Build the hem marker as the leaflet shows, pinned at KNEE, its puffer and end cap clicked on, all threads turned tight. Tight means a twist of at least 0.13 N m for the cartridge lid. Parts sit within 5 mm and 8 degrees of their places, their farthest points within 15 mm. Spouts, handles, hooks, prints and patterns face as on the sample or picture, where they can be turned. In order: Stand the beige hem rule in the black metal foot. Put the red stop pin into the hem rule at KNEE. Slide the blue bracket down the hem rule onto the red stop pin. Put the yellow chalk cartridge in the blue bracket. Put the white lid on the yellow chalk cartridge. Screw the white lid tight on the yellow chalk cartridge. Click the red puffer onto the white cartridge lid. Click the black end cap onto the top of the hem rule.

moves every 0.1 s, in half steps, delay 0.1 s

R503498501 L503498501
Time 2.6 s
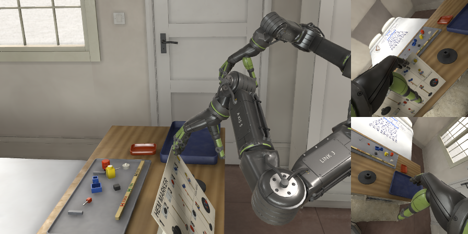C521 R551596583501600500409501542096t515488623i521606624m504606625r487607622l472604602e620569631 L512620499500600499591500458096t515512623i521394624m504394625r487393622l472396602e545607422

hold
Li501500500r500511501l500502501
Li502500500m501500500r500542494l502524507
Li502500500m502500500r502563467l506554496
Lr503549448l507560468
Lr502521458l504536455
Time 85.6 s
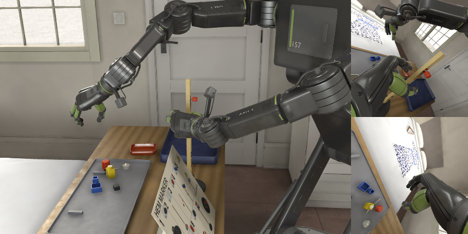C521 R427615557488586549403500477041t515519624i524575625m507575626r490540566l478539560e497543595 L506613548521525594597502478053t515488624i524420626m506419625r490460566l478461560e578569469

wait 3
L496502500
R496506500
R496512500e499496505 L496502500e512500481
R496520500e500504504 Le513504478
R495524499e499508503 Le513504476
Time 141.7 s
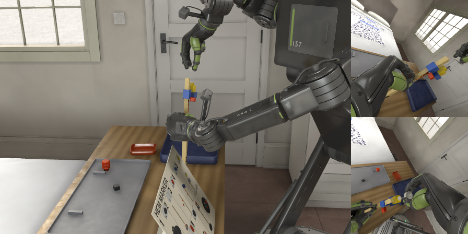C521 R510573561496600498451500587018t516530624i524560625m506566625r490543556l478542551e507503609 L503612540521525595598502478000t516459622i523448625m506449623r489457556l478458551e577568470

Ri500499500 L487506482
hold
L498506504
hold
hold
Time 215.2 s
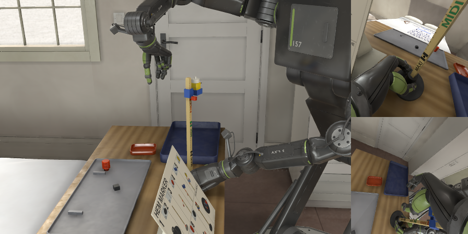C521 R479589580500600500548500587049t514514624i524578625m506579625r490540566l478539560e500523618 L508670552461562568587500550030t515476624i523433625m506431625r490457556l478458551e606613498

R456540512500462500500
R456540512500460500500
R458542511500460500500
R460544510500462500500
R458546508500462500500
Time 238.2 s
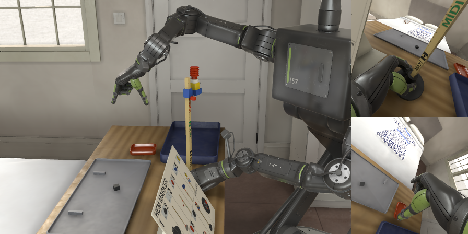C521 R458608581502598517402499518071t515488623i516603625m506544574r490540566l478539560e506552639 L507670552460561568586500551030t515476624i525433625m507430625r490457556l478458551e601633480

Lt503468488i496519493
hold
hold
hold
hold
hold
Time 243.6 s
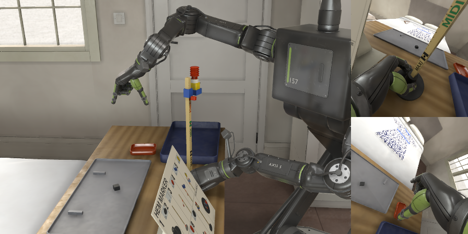C521 R457608581502598517402499518071t515488623i516603625m506544574r490540566l478539560e506552639 L507670552460561568586500550030t515476624i524433625m507430625r490457556l478458551e601633480

hold
hold
hold
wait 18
R491514496499496498500t500515502i499489501
R486528492499490498500t500517502i499488501
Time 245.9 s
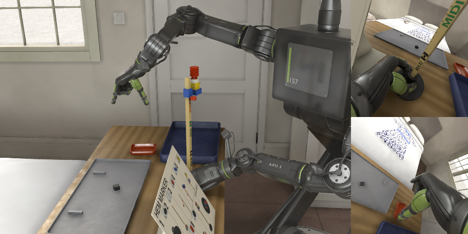C521 R457609581502598517402499517070t515488623i516603625m506544574r490540566l478539560e506552639 L507670552460561568586500550030t515476624i524433625m507430625r490457556l478458551e601633480

R478546487502484499500i500488500
R471562482502480499500t500509499i500490499
R465580477499476498500t500509500i500489500
R463592473499472498500t500511500i500488500
R464594468500472500500t500501500i500499500
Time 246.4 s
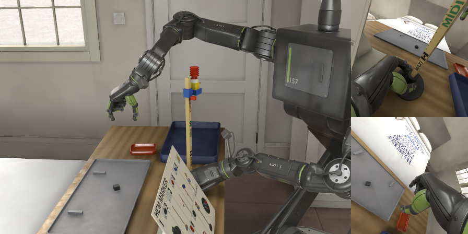C521 R451624576501598518400501500037t515510625i515582625m506544574r490540566l478539560e504556636 L507670552460561568586500550030t515476624i524433625m507430625r490457556l478458551e601633480

R469592460500472500500t500509499i501491499m500500499r500500499l501501499e485538471
R477590451498476501500t500502500i500496500m500499500r499500500l501500500e486542469 Lt501467488m498516495
R486590445497480499500t500503500i500496500m500499500
R490584441497482499500t500504500i500496500
R492580440500484500500t501518497i502483497m500500498r500501498l500501498
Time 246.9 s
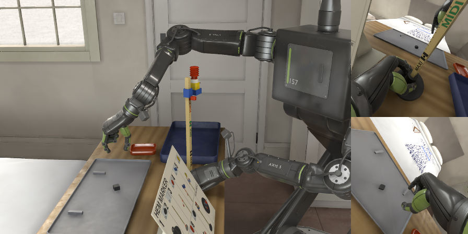C521 R445647564497598517402501478027t515517625i515574625m506543574r490540566l479539560e499568625 L507670552460561568586501550030t515476624i524433625m505430625r490457556l478458551e601633480

R493574446500488500500t500506499i500495499m500501500r501500500l500501500
R496564454500490500500t500496501i499506501l500500501
R497550467r500500501
R497538476t500495501
R496526486
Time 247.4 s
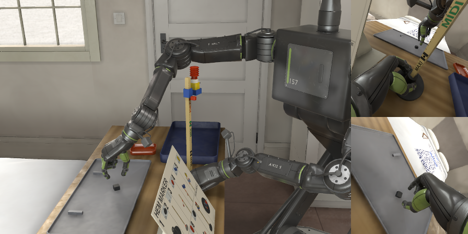C521 R444663551495598517405501469023t515520625i515573625m506544574r490540566l479539560e497578611 L507670552460561568586501550030t515476624i524433625m505430625r490457556l478458551e601633480

R497518490
R495510496
hold
hold
R498510501500496500500
R498516501500494500500t500506500i500494500
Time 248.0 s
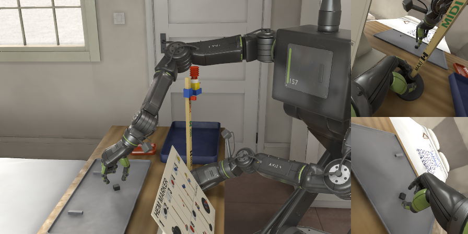C521 R444665550495598517405500469024t515520625i515574626m506544574r490540566l478539560e497580608 L507670552460561568586501550030t515476624i524433625m505430625r490457556l478458551e601633480

R499526503499494498500
R497530502499494498500t500503500i500497500
R496526500t500506499i500495499l500500499
R497518499i500494500
R497510499t500505500i500495500
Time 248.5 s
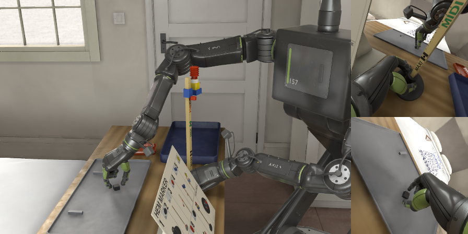C521 R445670550494598516406501465016t515526625i515568625m506544574r490540566l478539560e498583608 L507670552460561568586501550030t515476624i524433625m505430625r490457556l478458551e601633480

R496508500t500503500i500496500l501500500
Rt499503500i500494500
R496508498t499504500
Rt500502499i500498499
Rt502506498i501495498m500500499r500500499l500500499
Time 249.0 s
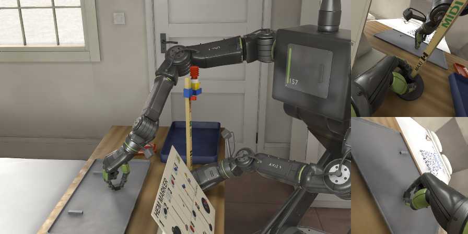C521 R445671550494599516406500465007t514530625i515562626m506544574r490540566l479539559e498583608 L507670552460561568586501550030t515476624i524433625m505430625r490457556l478458551e601633480

Rt502510497i501491497m500500497r500500497l500500497
Rt502511497i502490497
Rt501511497i502489497m500500497r500500497l501500497
Rm500500497r500500497
R497506502m500500497l501501498
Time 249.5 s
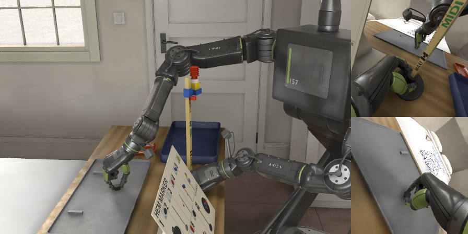C521 R445672550494599516406500465006t515532624i516561625m506544571r490540562l479539556e498583607 L507670552460561568586501550030t515476624i524433625m505430625r490457556l478458551e601633480

Rt501511497m500500497r500500497l500500498
hold
Rm500500497r500501497l500500498
hold
Rm500500497l500501498
R496504500m500500497r500501499
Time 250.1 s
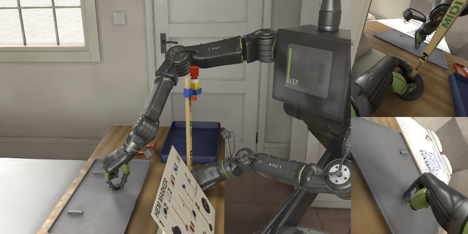C521 R445672550494599516406500465006t515531624i516561625m506544565r490541558l479540552e498583608 L507670552460561568586501550030t515476624i524433625m505430625r490457556l478458551e601633480

R494498501
R494484506500502500500
R494470510500504500500m500501500r499501499l500501499
R495452519500506500500 Lt501467488m500515495
R497440530500510500500
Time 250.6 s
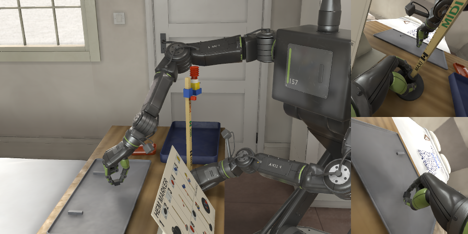C521 R445666552494598517406500467006t515532624i516561626m506545563r490542556l478541551e497581610 L507670552460561568586501550030t515476624i524433625m505430625r490457556l478458551e601633480

R496428540500516500500
R496422549502520499500e506442552 Le514504492
R497418550502522499500e510440552
R499416549499524498500
R502414546499524498500
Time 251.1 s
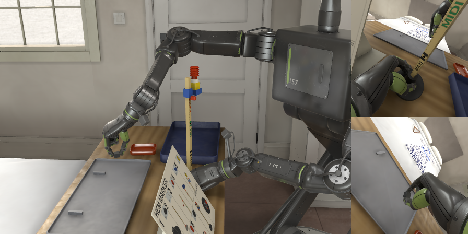C521 R445645564497598517402500482006t515532624i516561626m506545563r490542556l478542550e498569622 L507670552460561568586501550030t514476624i524433625m506430625r490457556l478458551e601633480

R505410536502524499500
R509408527502524499500
R512406521502526499500
R518408515502526499500
R521408511500526500500
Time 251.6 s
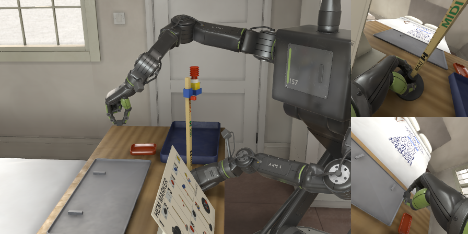C521 R449620572501598517400500505006t515532624i516561626m506545563r490542556l478542550e502559631 L507670552460561568586501550030t514476624i524433625m506430625r490457556l478458551e601633480

R524410502499526498500
R531412493499526498500e508450486
R541416483502526499500e507446477
R547422474502524499500e508448470
R552426469502522499500e509448464
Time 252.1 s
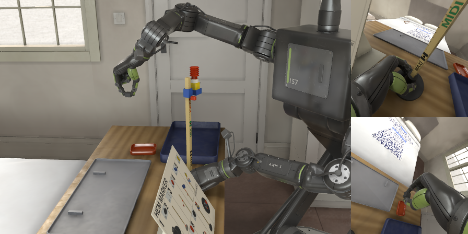C521 R460595571505599516404500529006t515532624i516561626m506545563r490542556l478542550e504548630 L507670552460561568586501550030t514476624i524433625m506430625r490457556l478458551e601633480

R553428468499522498500e518432459
R557432466499522498500e530414457
R559438467499520498500e539410456
R562450468499516498500e543418458
R566458465499514498500t502511497r500501500e541430459
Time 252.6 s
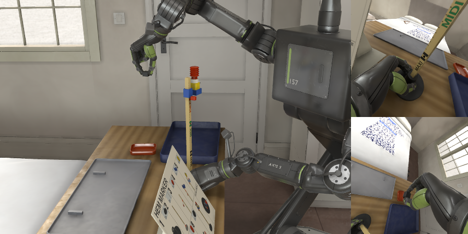C521 R476576563508599514411501546006t515532624i516561626m506545563r490542556l478542550e509531620 L507670552460561568586501550030t514476624i524433625m506430625r490457556l478458551e601633480

R567468467499512498500e540438462
R566478470498510497500e542444465
R562488475498508497500e536456471
R557496478499506498500
R546506484
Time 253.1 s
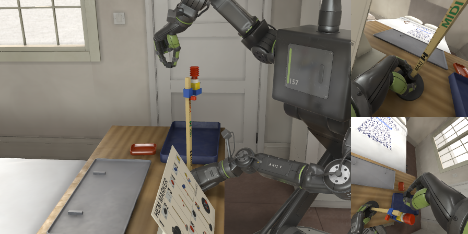C521 R495569555510599513416502555006t516532624i516561626m506545563r490543556l478542550e518518611 L507670552460561568586501550030t514476624i524433625m506430625r490457556l478458551e601633480

R539516491
R530520496499500498500
R522520501
R511518503
R504514502
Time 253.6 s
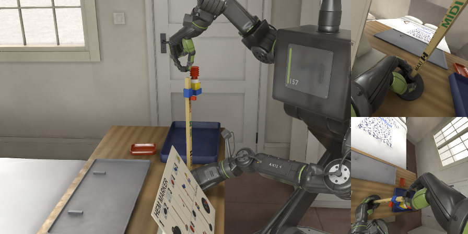C521 R505573553510599512417502556006t516532624i516561626m506545563r490543556l478542550e519516609 L507670552460561568586501550030t514476624i524433625m506430625r490457556l478458551e601633480

R501510502
hold
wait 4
R495500499
hold
hold
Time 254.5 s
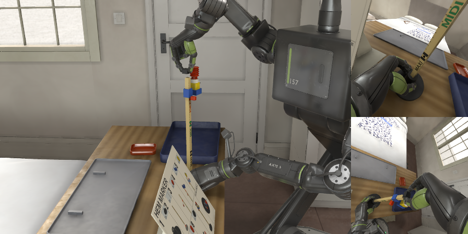C521 R506574554511599512417502556006t516532624i516561626m506545563r490543556l478542550e519516609 L507670552460561568586501550030t514476624i524433625m506430625r490457556l478458551e601633480

hold
R498508501
R501512502
R501514502
R501514502
R498510501
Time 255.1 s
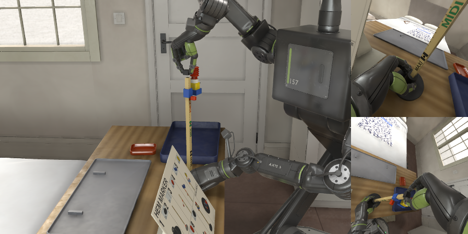C521 R506575554511599512417502556006t516532624i516561626m506545563r490543556l478542550e519517609 L507670552460561568586501550030t514476624i524433625m506430625r490457556l478458551e601633480

hold
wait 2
R495504499
R495506499
R495510499
R496512500
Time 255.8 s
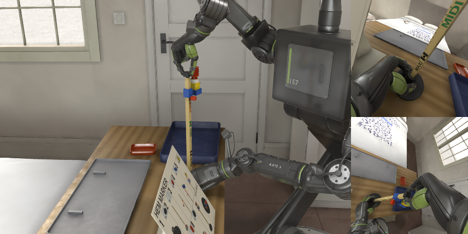C521 R507577554511599512417502556006t516532624i516561626m506545563r490543556l478542550e518517609 L507670552460561568586501550030t514476624i524433625m506430625r490457556l478458551e601633480

R496512500
R497512499
R497514499e511488491
R496514500e511488491 Lt500468488m500516495
R496512500
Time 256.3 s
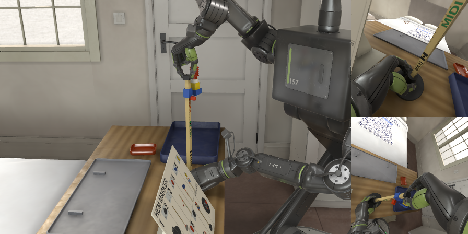C521 R507579554511599512417502556006t516532624i516561626m506545563r490543556l478542550e518518609 L507670552460561568586501550030t514476624i524433625m506430625r490457556l478458551e601633480

R496502500 L496502500500500500500
hold
hold
L498504501
hold
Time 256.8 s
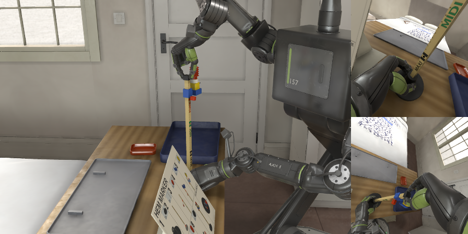C521 R506579554511599512417502556006t516532624i516561626m506545563r490543556l478542550e518517609 L507670552460561568586500551030t513476624i524433625m506430625r490457556l478458551e601633480

hold
Rt501514496i502485494l500500501 L497506502
R496506500t502524491i504476489m500499501r500500501 L497508502
R496508500t503533486i506468484
R496510500i506469484l501500500
R497514499t504533485m500501499r500500499
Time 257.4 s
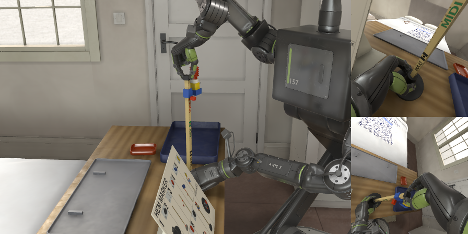C521 R506579554511599512417502556005t516532624i517560625m506544564r490543557l478542551e518518609 L507670552460561568586500550030t513476624i524433625m506430626r490457556l478458551e601633480

R497516499 Lt502467489i497520493
R496518500
R496520500
R497520502
hold
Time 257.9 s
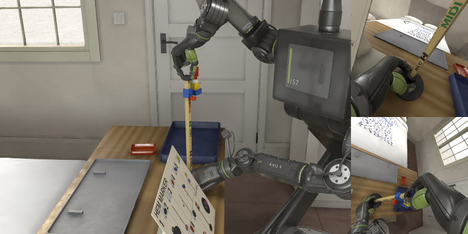C521 R506580553510599512417502556005t515533624i516560625m506545563r490543556l478542551e517518608 L507670552460561568586501550030t513476624i523433625m506430626r490457556l478458551e601633480

hold
hold
hold
hold
hold
hold
hold
hold
hold
hold
hold
hold
hold
hold
hold
hold
Lt503467488
hold
hold
hold
hold
hold
hold
hold
hold
hold
hold
hold
hold
hold
hold
hold
hold
hold
hold
Rt506532485
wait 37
Lt504467488i499519493m500516494
hold
hold
hold
hold
hold
hold
hold
hold
hold
hold
hold
hold
Rt507532485
hold
hold
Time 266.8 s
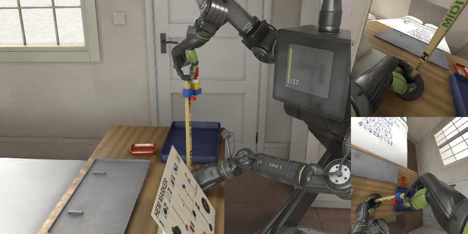C521 R506580554510599512417502556005t515533624i516560625m506545563r490543556l478542551e517518608 L507670552460561568586501550029t515476624i525433625m507431625r490457556l478458551e601633480

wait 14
Lt504467488i496519493
hold
hold
hold
hold
R497512502t505530488i506471486
R496506500t505526490i505475488
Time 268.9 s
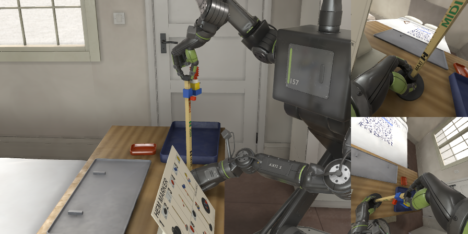C521 R506580554510599512417502556005t516533624i516560625m506545563r490543556l478542551e517518608 L507670552460561568586501550030t515476624i524433625m507431625r490457556l478458551e601633480

R497504499t504523491i504477490
R500504496t504522493i504480492
R500504493t503520493i502481492
R502504492503500501500t502519494i499481492
Rt502518494i500482493
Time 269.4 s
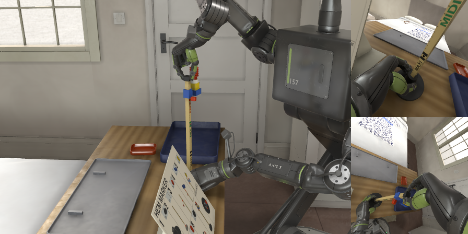C521 R507580553510599513417502556006t517532624i518560625m506545563r490543556l478542551e518518608 L507670552460561568586501550030t516476624i524433625m507431625r490457556l478458551e601633480

Ri501483493
Ri502484494
Rt503517494
Rt503517495
Rt502513496i502488496
Rt501504499i501496499
Rt500499500i500501500
R496502500t500497500i499503500
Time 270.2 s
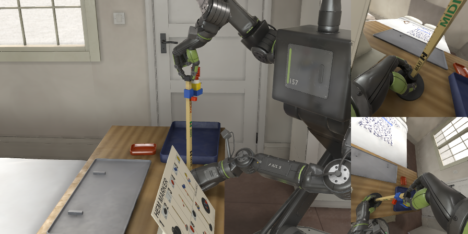C521 R507580552510599514417501556007t516531624i516561625m506545563r490543556l478542551e518517606 L507670553460561568586501550030t516476624i524433625m507431625r490457556l478458551e601633480

Rt500495500i499505500
Rt500487500i500514500m500498503r500499502l500499504
Rt500490500i500512500m500499504r500498506l500499503
Rt499494500i500507500m500499508r500499505l501498506
Rm500499507l500500503
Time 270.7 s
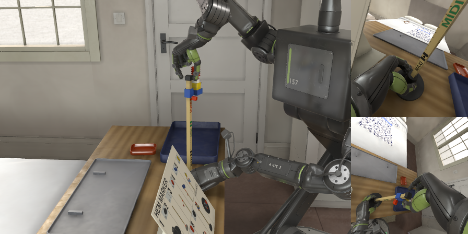C521 R507580552510599514417501556024t516520624i515574625m506544565r490542559l478541554e518517606 L507670553460561568586501550030t516476624i524433625m507431625r490457556l478458551e601633480

Rm500500506r500500502l500500503
Rr500500502l500500502
Rm500500502r500500502
Rr500500502
Rl501500501
R497502499t500496500i500504500r500499501
R496494498r500499501l500499501
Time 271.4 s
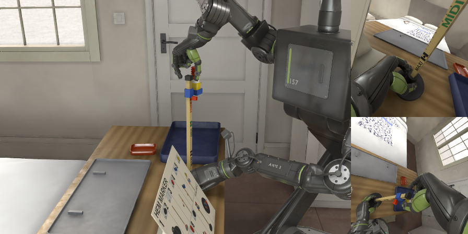C521 R507580552510599514417501556026t515518624i515575625m506543574r490541565l478540559e518517606 L507670553460561568586501550030t516476624i524433625m507431625r490457556l478458551e601633480

R495482496
R489470490
R484464484e530472480
R483468482l501500500e538464477 Lt502467488
R484476484e532472479
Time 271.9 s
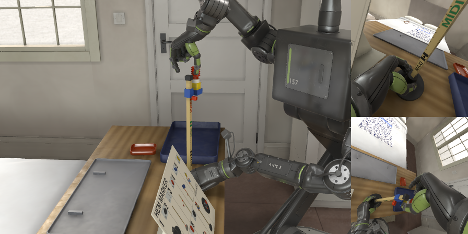C521 R506574550510599514417501556031t515515624i515579625m506543574r490540566l478539560e520515605 L507670553460561568586501550030t516476624i524433625m507431625r490457556l478458551e601633480

R488488491e519484484
Re511490491
hold
hold
R491496496t500495500i500505500 L497504499t501474492i498514495m499512496
